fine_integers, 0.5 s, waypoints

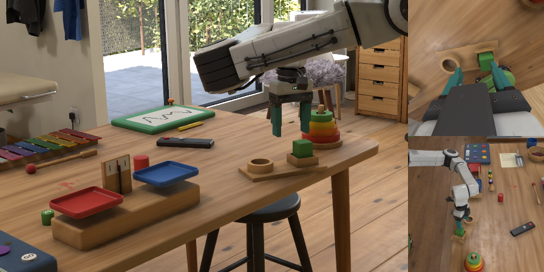R 716 -150 102, 0 0 -100, -43 -90 0, 66. Camera -251 1137 549, 67 -69 -27, -72 -69 -4
71638,-15041,10219,-30633,6906,-45,6596

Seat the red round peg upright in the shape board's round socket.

84343,-353,11269,-30618,6908,0,6596
